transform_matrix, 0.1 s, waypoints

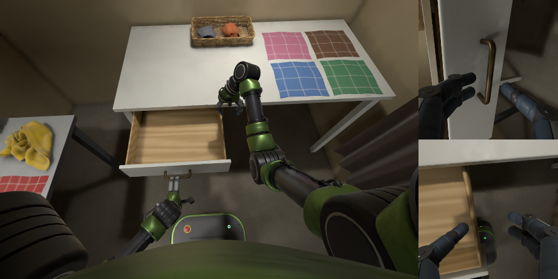R 620 -128 858, 0 -13 -99, 0 -99 13, 56, tips 0 -37 145, 12 36 146, -12 36 146. L 326 137 723, 85 0 -53, -53 0 -85, 36, tips 0 27 146, 12 -26 147, -12 -26 147. Base. Head -3 62. Camera 97 -3 1574, 47 -2 -88, -5 -100 0
right matrix: 1.000 0.000 0.002 0.620 0.000 -0.991 -0.134 -0.128 0.002 0.134 -0.991 0.858; gripper: 0.056; thumb: 0.000 -0.037 0.145; index: 0.012 0.036 0.146; middle: -0.012 0.036 0.146
left matrix: 0.003 -0.534 0.845 0.326 -1.000 -0.003 0.002 0.137 0.002 -0.845 -0.534 0.723; gripper: 0.036; thumb: 0.000 0.027 0.146; index: 0.012 -0.026 0.147; middle: -0.012 -0.026 0.147
base: 0.000 0.000 0.000
head: -0.052 1.082

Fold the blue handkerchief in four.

right matrix: 1.000 0.000 -0.004 0.620 -0.001 -0.992 -0.124 -0.128 -0.004 0.124 -0.992 0.857
left matrix: 0.008 -0.534 0.845 0.326 -1.000 -0.007 0.006 0.137 0.003 -0.845 -0.534 0.724
base: -0.001 0.000 0.000
